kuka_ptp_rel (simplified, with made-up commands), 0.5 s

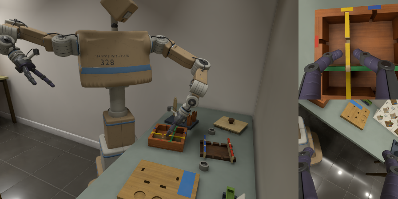R joints 67 131 -66 140 -35 37 137, 229 -368 382, 46 58 -67, 89 -33 32, 126, tips 0 -74 146, 0 74 147. L joints 58 42 -85 83 -67 9 88, 304 222 63, -25 -43 -87, -80 60 -6, 19, tips 0 17 146, 0 -18 146. Torso joints 616. Base. Camera 1152 -219 596, -88 34 -33, 35 94 1

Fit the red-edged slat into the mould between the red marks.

R: PTP_REL {A1 -0.02, A2 -0.01, A3 0.29, A4 -0.02, A5 -0.04, A6 0.13, A7 0.22}
L: PTP_REL {A1 8.80, A2 4.46, A3 -1.68, A4 11.09, A5 -3.01, A6 3.91, A7 9.42}
L: GRIP(23.6)
L: SET_index({index_x 0.0, index_y 1.2, index_z -0.1})
SET_torso({t1 -1.0})
